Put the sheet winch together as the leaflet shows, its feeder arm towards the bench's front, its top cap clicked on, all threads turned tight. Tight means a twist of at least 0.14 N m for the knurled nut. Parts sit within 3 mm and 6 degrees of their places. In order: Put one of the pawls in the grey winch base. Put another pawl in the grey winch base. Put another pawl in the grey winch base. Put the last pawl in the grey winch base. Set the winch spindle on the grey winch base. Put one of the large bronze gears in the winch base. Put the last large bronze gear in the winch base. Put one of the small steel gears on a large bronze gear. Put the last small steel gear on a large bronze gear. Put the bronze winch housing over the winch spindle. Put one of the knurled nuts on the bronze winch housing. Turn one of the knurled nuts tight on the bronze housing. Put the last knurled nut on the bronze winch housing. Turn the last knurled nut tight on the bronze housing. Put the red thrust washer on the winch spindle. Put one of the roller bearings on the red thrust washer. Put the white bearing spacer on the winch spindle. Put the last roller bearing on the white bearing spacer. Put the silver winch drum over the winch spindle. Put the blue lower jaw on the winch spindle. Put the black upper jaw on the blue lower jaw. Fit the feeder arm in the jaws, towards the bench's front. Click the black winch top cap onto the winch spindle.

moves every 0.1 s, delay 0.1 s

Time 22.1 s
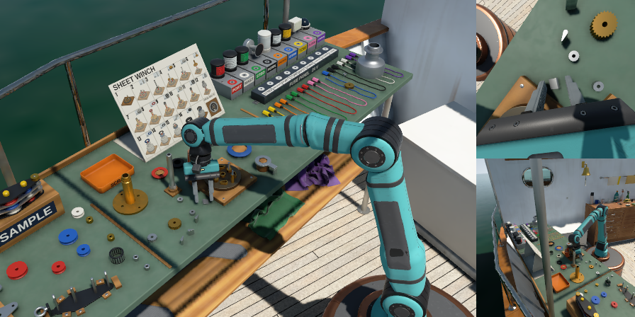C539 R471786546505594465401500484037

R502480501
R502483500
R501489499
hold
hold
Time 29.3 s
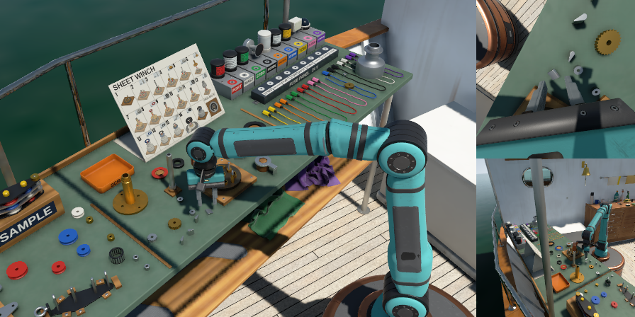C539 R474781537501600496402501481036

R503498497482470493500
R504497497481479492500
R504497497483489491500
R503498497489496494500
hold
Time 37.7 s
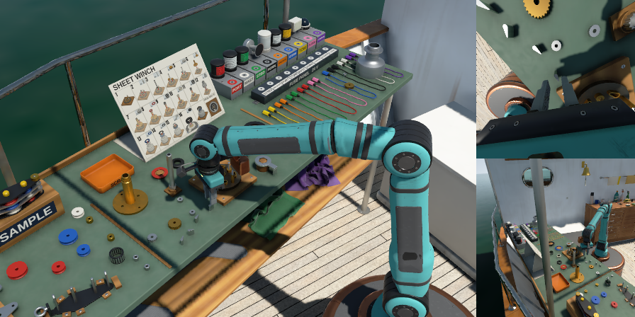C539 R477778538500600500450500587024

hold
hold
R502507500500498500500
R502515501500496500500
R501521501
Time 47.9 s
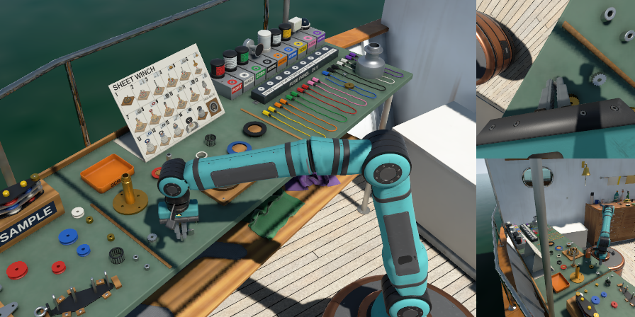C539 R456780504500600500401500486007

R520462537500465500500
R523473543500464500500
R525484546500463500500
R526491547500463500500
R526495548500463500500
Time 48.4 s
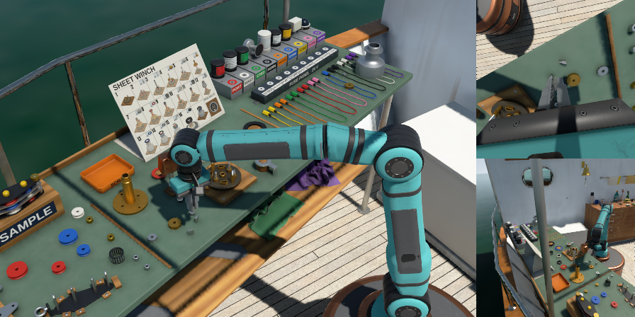C539 R466767521500600500422500438007

R526497547500463500500
R526498548500463500500
R526499547500463500500
R526498548501463501500
R526499547501463501500
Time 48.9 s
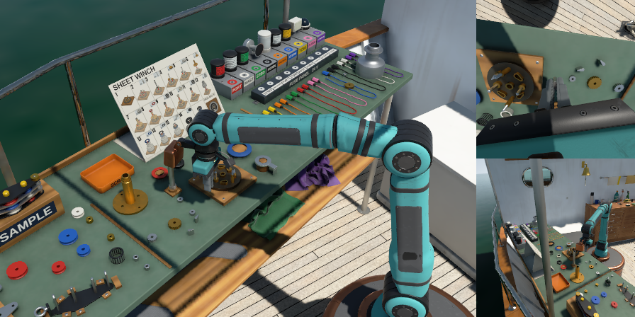C539 R477767542500600499468499405007

R526504547501463500500
R524511544500465500500
R518519533500471500500
R511523520500479500500
R506518507501488500500
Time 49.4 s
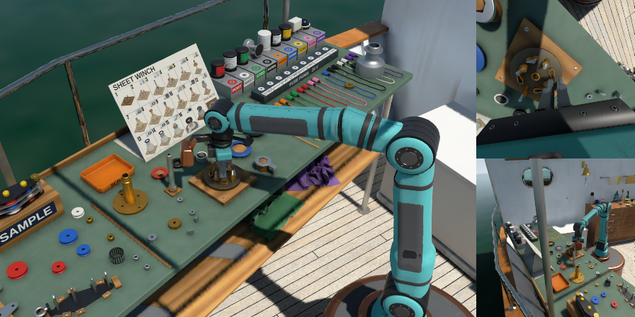C539 R487772561500600499519500402007

hold
hold
hold
hold
R501501500500500500490
R501504500
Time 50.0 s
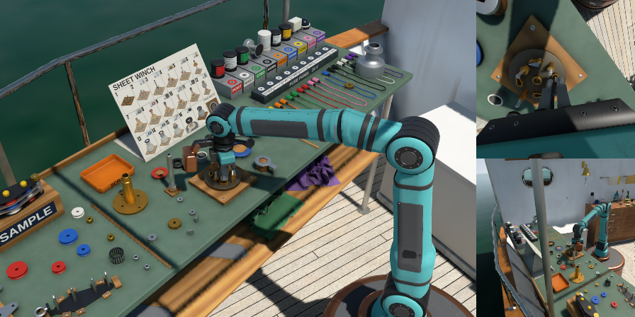C539 R487775562500600500526500404007

R501506500
R501505500
hold
hold
hold
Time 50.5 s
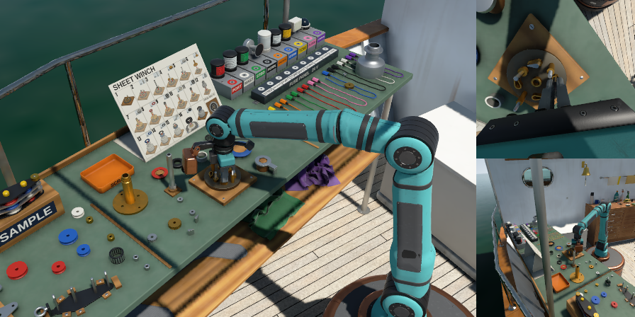C539 R487778562500600500526500404007

R501501500
R501503500
R501504499
R502502499500500500510
hold
hold
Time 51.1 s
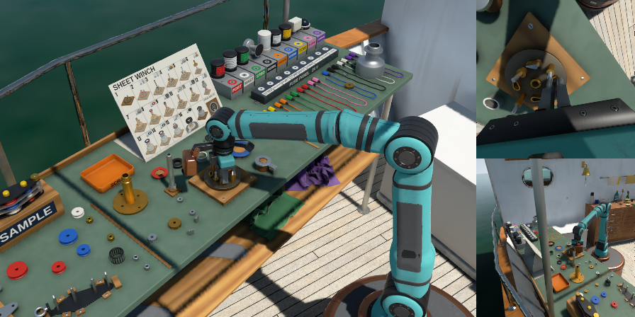C539 R487779562500600500526500404013

hold
R501496500
R501486500
R499475497
R493471484500502500500
R485476467500505500507
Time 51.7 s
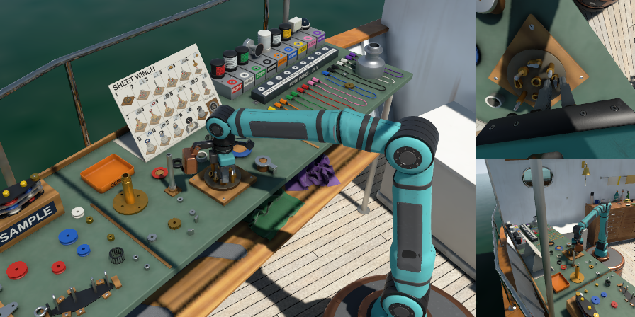C539 R487776561500600500526500404017

R479488454500507500500
R476498447500507500500
R475504446499507500500
R475506445499507500500
R474506446499507501500
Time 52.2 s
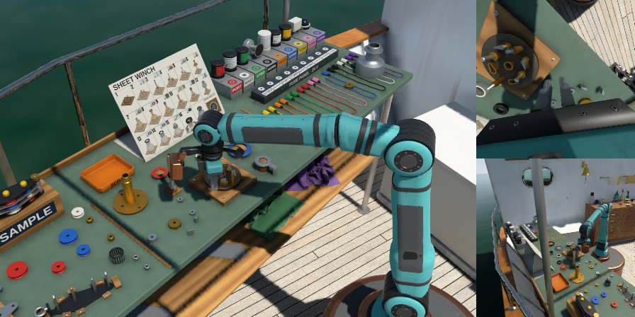C539 R478771543500600501518500402017

R475506446500507501500
R475506446500507501500
R476508448500507500500
R481512458499506500500
R486514470499505500500
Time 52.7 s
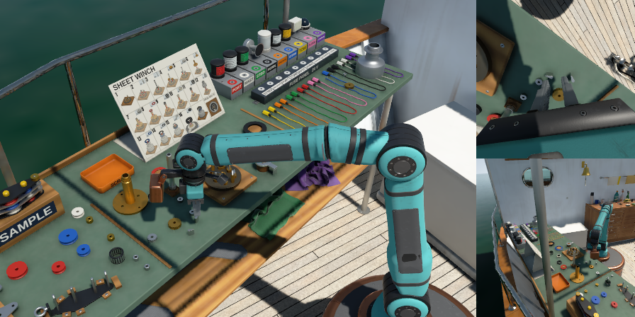C539 R467774522500600501508501400024

R494510484
hold
hold
hold
hold
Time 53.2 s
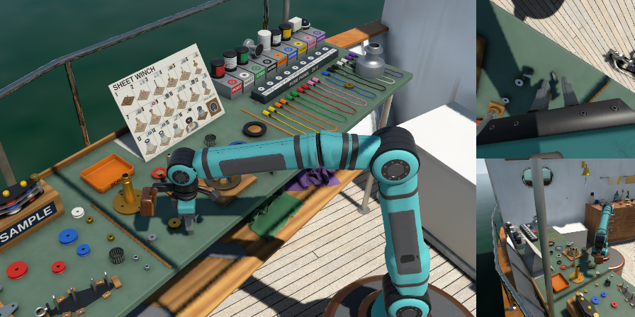C539 R462779512500600500502500400024

R501508500500502501500
R500516501500503500500
R500521501
R501519500500501500500
R502511500
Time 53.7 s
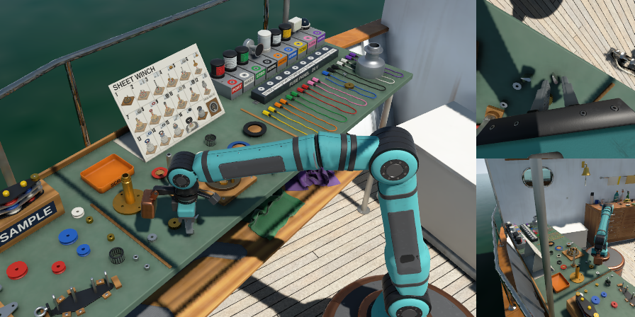C539 R462783512501600500500500400024

R502504499
hold
R501499500500500500476
hold
hold
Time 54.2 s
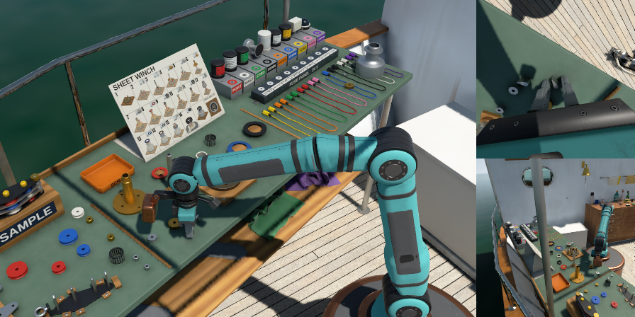C539 R462787512500600500500500400024

hold
hold
hold
R501483500500503500507
R502466502500506500500
R503448509500513500500
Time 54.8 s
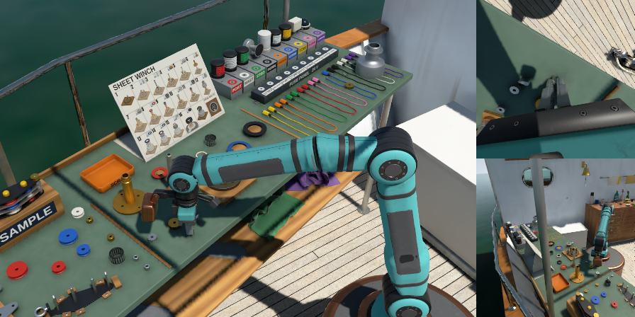C539 R462784512500600500498500400007

R505441517500518500500
R507444528500526500500
R509451537501531500500
R511463544501535500500
R511473548501537500500
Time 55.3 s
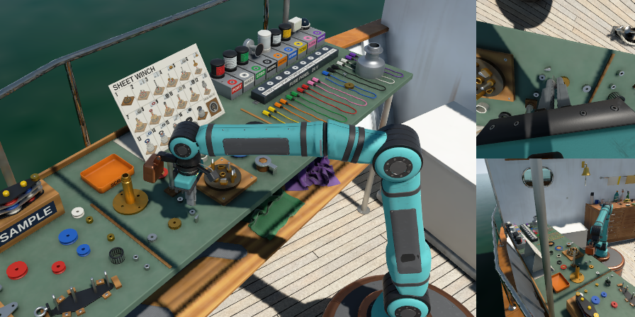C539 R464761523500600500464500407007

R512483550500537500500
R512490551500537500500
R512495551500537500500
R512497550501537500500
R512499550501537499500
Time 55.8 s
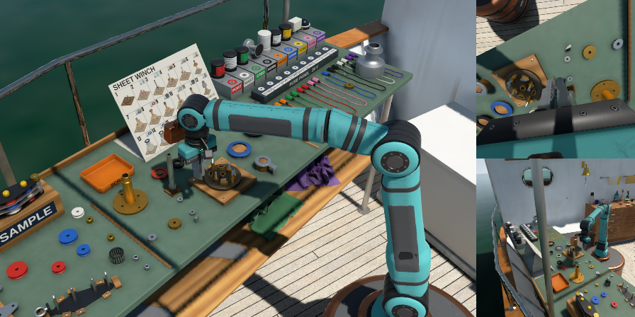C539 R469756545500600499419499442007

R512500550501537499500
R512505551501537500500
R512513549501536500500
R510528540501532500500
R507542528500526500500
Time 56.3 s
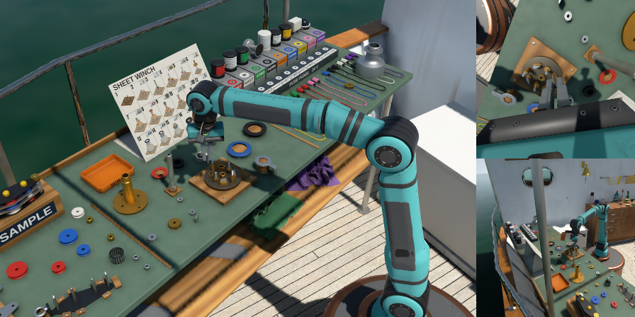C539 R474758567500600500400500495007

R504546514500517500500
R503539506500510500500
R502523501
hold
hold
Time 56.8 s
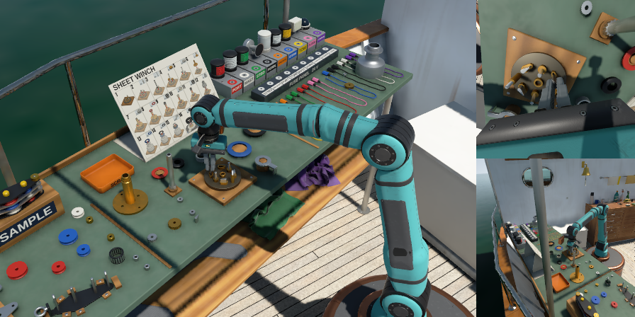C539 R475775572500600500401500516007

hold
R501501500500500500490
R501504500
R501506500
R501505500
hold
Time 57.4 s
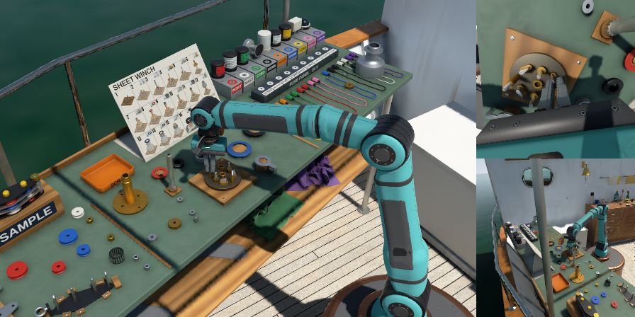C539 R475777572500600500401500516007

hold
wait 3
R501501500
R501503500
R501504500
R501502500500500500510
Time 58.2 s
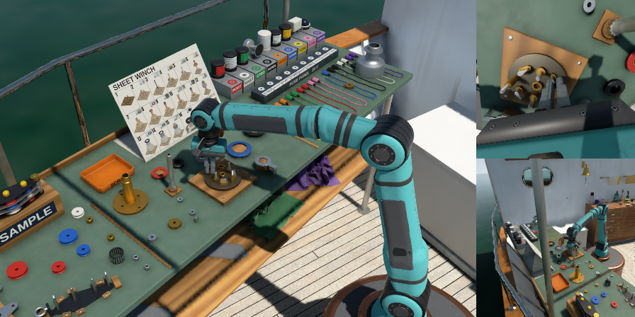C539 R475778572500600500401500516007

hold
hold
R502498499
R502496499
R502485499
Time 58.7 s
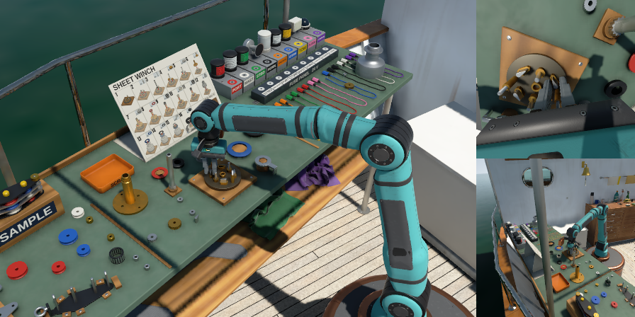C539 R475779572501600500401501516017

R501472498
R499460489
R496457476500501501507
R493467459
R491481447500501500500
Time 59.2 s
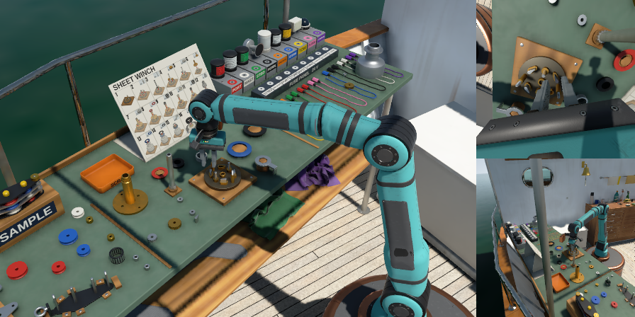C539 R474766567500600500401500517024

R490494440500501500500
R489499439500502500500
R490503439
R490507440500502500500
R491519445
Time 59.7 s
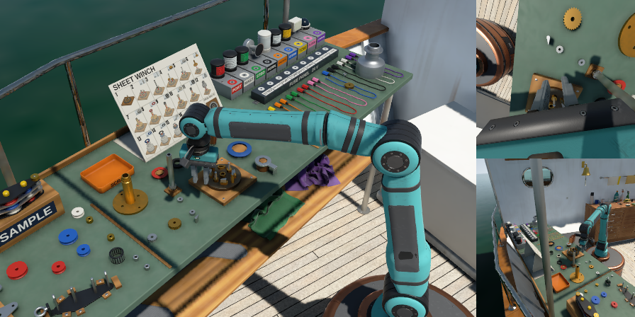C539 R469764542500600500402500519024

R492529453
R496534468499501500500
R499532482
R501521494
hold
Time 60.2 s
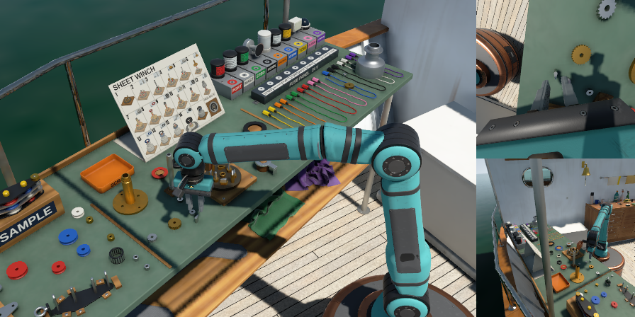C539 R466777526501600500402501521024

hold
hold
R500507500
R500516500
R500522500500499500500
R501519500
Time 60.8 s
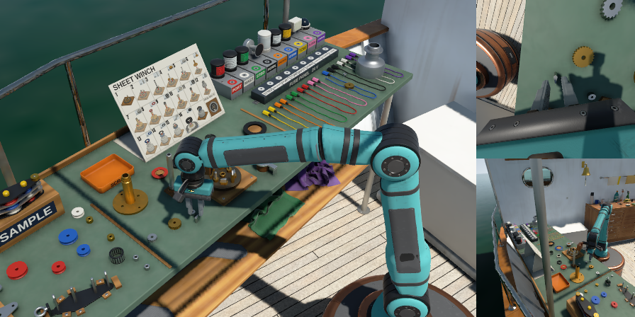C539 R466781526500600500402500521024

R502511500
hold
R501499500
R501498500500500501476
hold
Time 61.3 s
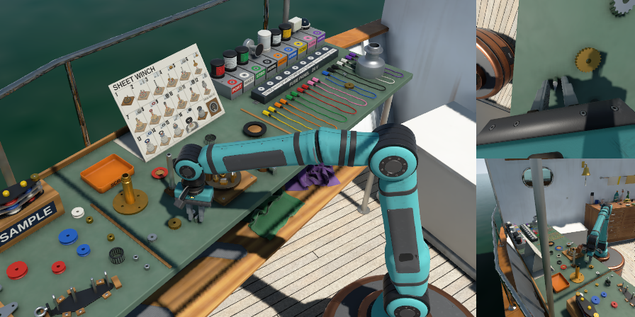C539 R466787526501600500402501520024

hold
hold
R501499499
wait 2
R501484500500502500507
R501468500500503500500
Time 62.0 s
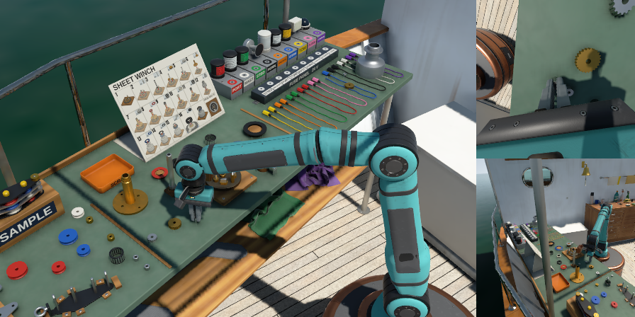C539 R466787526500600500402500520007

R501449501500505500500
R503442503500507500500
R506444515500512500500
R511452529500518500500
R515468545500524500500
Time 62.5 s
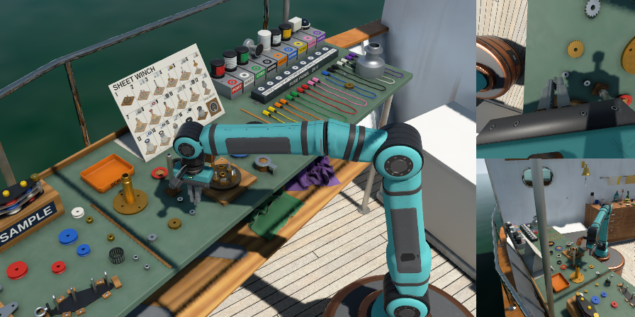C539 R466766528500600500405500531007

R518481555500528500500
R519493560500530500500
R520497561500531500500
R520499561501530500500
R520499560501530499500
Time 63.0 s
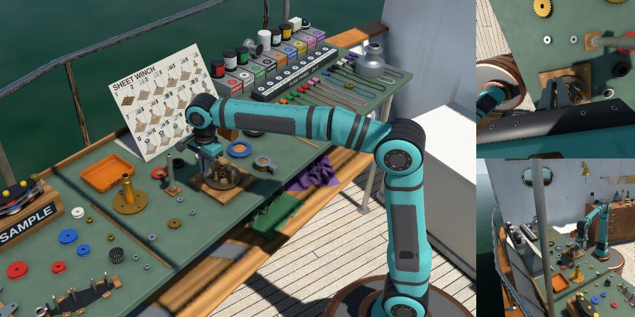C539 R474759553500600499427500569007

R520502560501530499500
R520507558500530500500
R518520551500527500500
R514532540501522500500
R508538523501514499500
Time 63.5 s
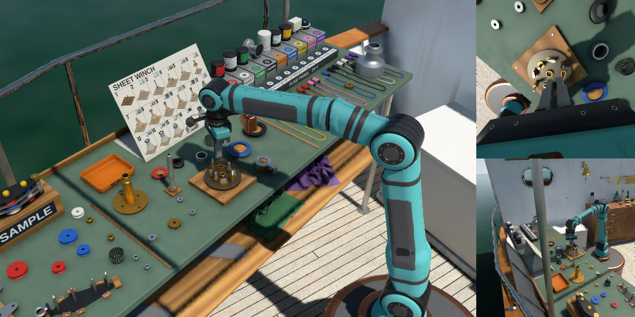C539 R483764578500600499464501593007

R504534510501508500500
R502521501
hold
hold
hold
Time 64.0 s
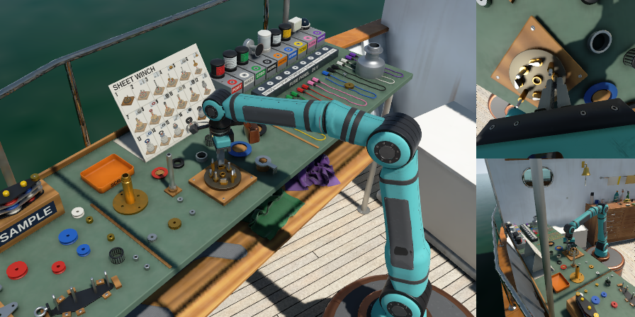C539 R484775582500600500474500597007

R501501500500500500490
R502504500
R502506500
R502505500
hold
R501500500
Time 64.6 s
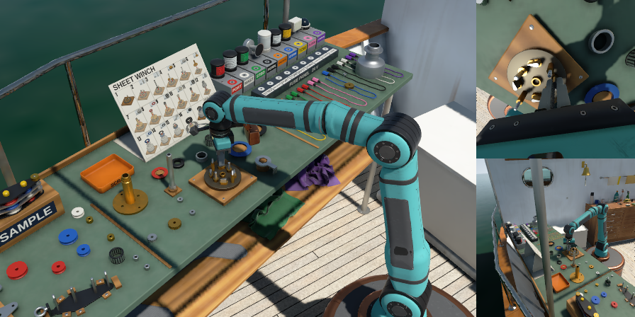C539 R484777582500600500474500597007

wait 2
R501501499
R501503500
R501503500
R501501500500500500510
hold
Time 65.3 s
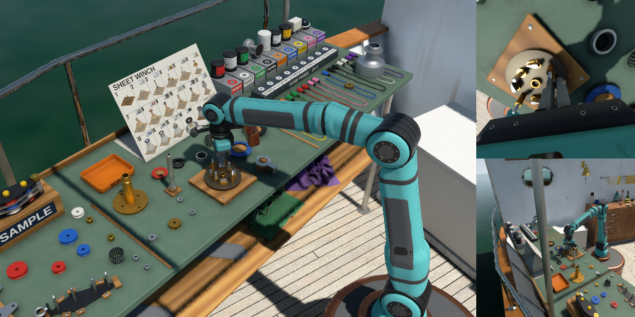C539 R484779582500600500474500597007

hold
hold
R501497500
R501487500
R500474499500499500500
R493461495500495500500
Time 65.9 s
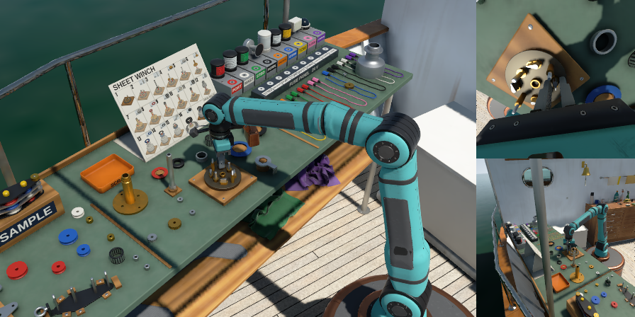C539 R484778582500600500474500597017

R484455490500491500517
R472457483500486500500
R463462479500484500500
R458467475500483500500
R456469475500483500500
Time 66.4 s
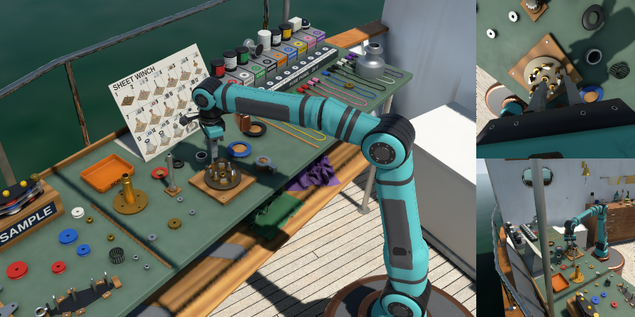C539 R475761577500600500460500592034

R456469475499482501500
R456469475499482501500
R457470476499482501500
R458473476500483500500
R465482479500486500500
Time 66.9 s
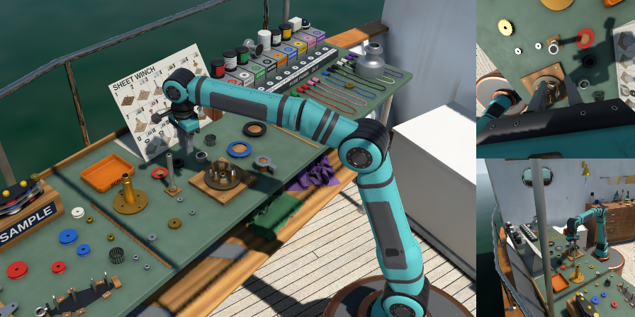C539 R457749568500600500439500579034

R473492483500489500500
R485499491500493501500
R494500496
hold
hold
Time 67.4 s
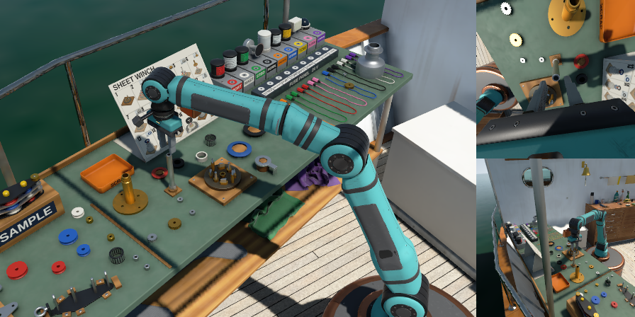C539 R443744560500600500426500567034

hold
R501508501
R502518501
R502525501
R502526500
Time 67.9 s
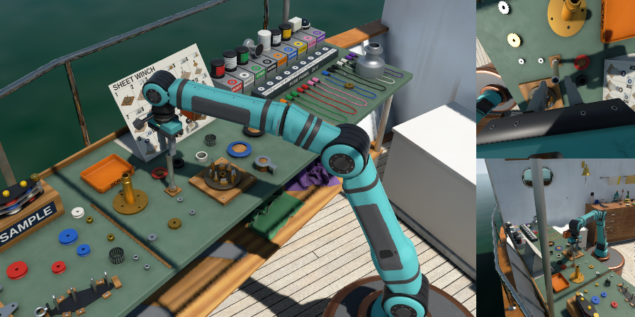C539 R444748561500600500426500567034

R502523500
R501521500
R501514500
hold
hold
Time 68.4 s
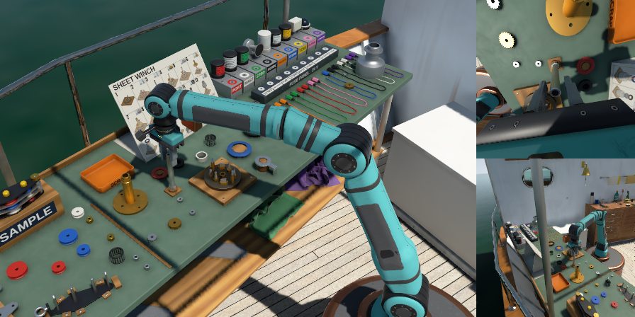C539 R443758561500600500426500567034

R502498500500500500466
hold
hold
hold
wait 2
R501487499
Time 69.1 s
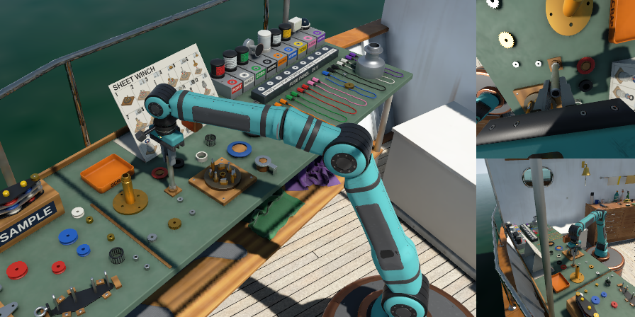C539 R444758561500600500426500567017

R501474499
R502456500
R506444501
R520446505
R537456510
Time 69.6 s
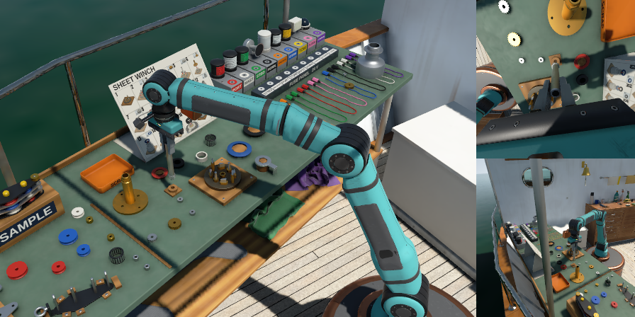C539 R444743561500600500426500567017

R554473514
R562486517
R565496517
R564503517
R560513516
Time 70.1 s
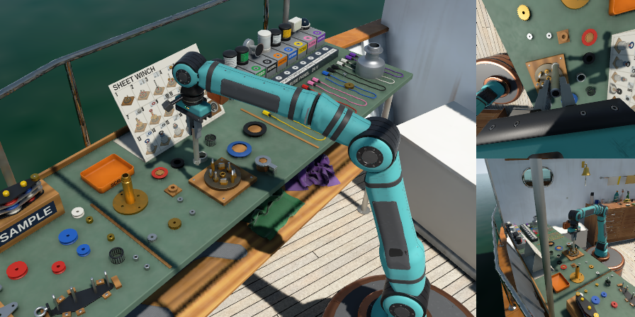C539 R468735567500600500426500567017

R553524514
R537531509
R521531505
R508520501
hold
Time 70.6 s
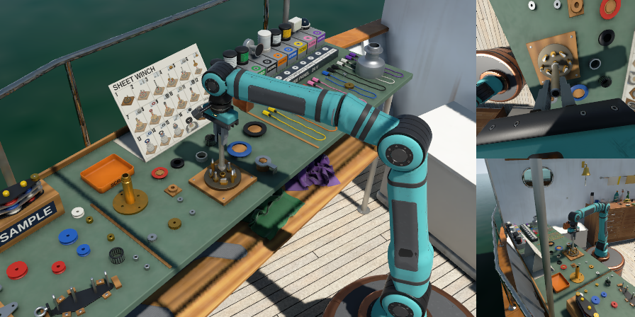C539 R485747572500600500426500567017

hold
hold
R501497500
R501498500
R501502500
R501506500
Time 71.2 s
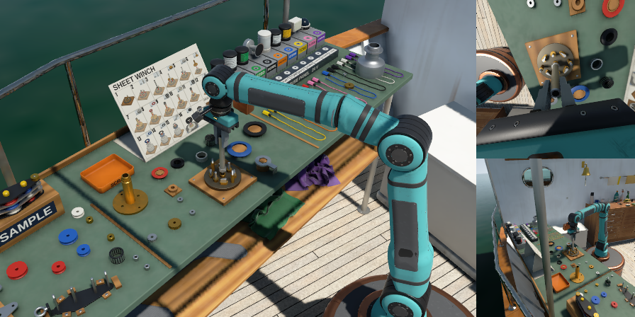C539 R486748572500600500426500567017

R501508500
R501508500
R502505499
hold
hold
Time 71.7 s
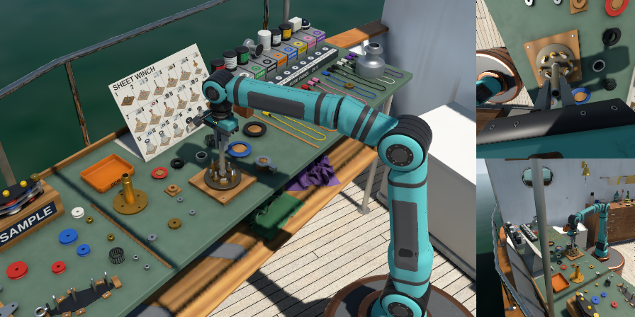C539 R485752572500600500426500567017

hold
hold
R501498500500500500523
hold
hold
hold
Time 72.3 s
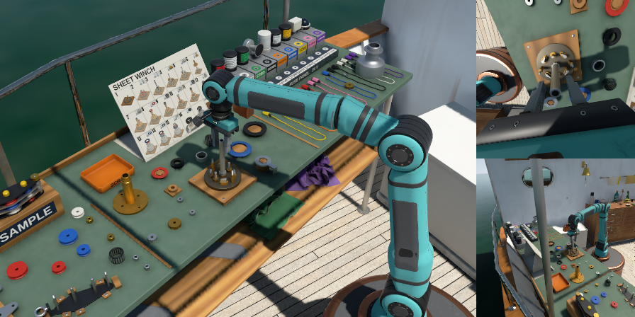C539 R485752572500600500426500567040

R501491500
R501477500
R507464504499499501500
R517460511499498501500
R530469522498496502515
